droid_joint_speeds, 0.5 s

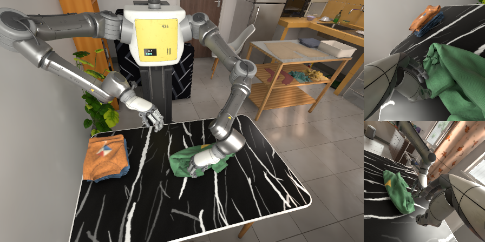R joints 88 65 -120 126 -19 -27 111, 544 -86 939, 20 21 -96, 64 71 29, 50, tips 13 18 134, 25 84 136, 7 84 136, -12 84 131. L joints 65 33 -73 65 110 -54 -62, 701 91 769, 0 1 -100, 4 100 0, 26, tips 15 -30 134, 25 -72 136, 7 -72 136, -11 -72 131. Torso joints 717. Base. Camera 1094 -113 1461, -71 20 -67, 23 97 4

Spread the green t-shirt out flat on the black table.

[-0.14, 0.09, 0.14, -0.01, -0.18, 0.11, 0.01, 0.52, 0.000, 0.000, 0.000, 0.000, 0.000, 0.000, 0.000, 0.000, 0.000, 0.000, 0.000, 0.000, -0.01, -0.04, -0.04, -0.08, 0.05, 0.02, -0.09, 0.75, 0.000, 0.000, 0.000, 0.000, 0.000, 0.000, 0.000, 0.000, 0.000, 0.000, 0.000, 0.000, -0.002, 0.000, 0.000, 0.000]
